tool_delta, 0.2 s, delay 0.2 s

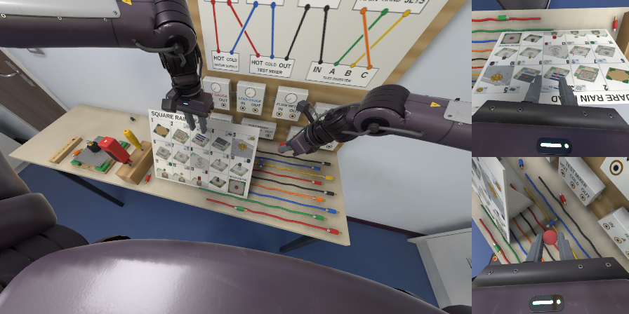R 172 430 355, -36 85 38, 72 0 69, 25. L -121 355 371, 0 100 0, -94 0 35, 30. Base. Camera 635, 0 81 58, 100 0 0

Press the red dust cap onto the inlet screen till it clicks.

R532450466518499472475 L500500500 B500500500
